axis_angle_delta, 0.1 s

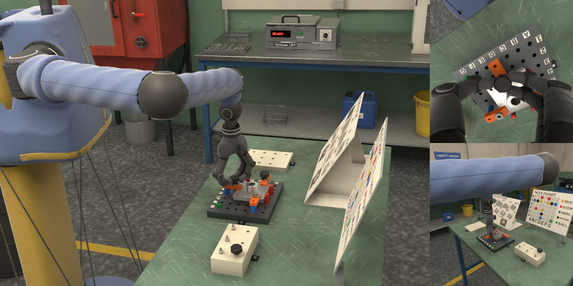R 671 -122 76, 0 0 -100, 69 73 0, 22, tips 0 -23 158, 15 21 160, -15 21 160. Base. Camera 871 -1678 945, -15 90 -42, 99 14 -6

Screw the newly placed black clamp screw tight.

position: -0.1 0.0 0.0; rotation: 0.00 0.00 -1.00 23.5; gripper: 0.7; thumb: 0.0 0.5 -0.2; index: 0.0 -0.4 -0.1; middle: 0.0 -0.4 -0.1
